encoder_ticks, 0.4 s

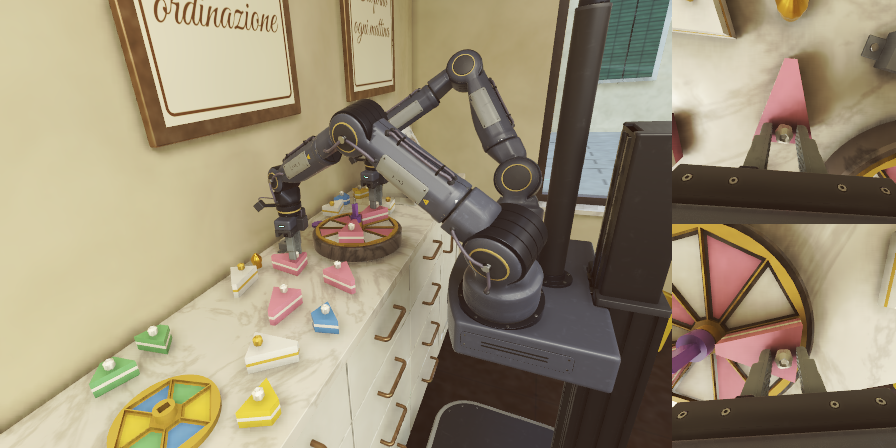R joints 3 29 5 97 -28 57 26, 484 -232 105, 1 -1 -100, -13 -99 0, 27. L joints -17 58 -9 63 -13 64 29, 604 91 57, 0 0 -100, 18 -98 0, 26. Torso joints 571. Base. Camera 34 826 516, 46 -80 -38, -88 -47 -8
2078,2383,2110,3147,1731,2698,2339,27,1850,2712,1947,2762,1895,2775,2377,26,571,0,0,2048

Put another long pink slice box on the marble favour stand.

2078,2384,2109,3148,1729,2696,2340,35,1850,2712,1947,2763,1895,2775,2377,14,571,0,0,2048
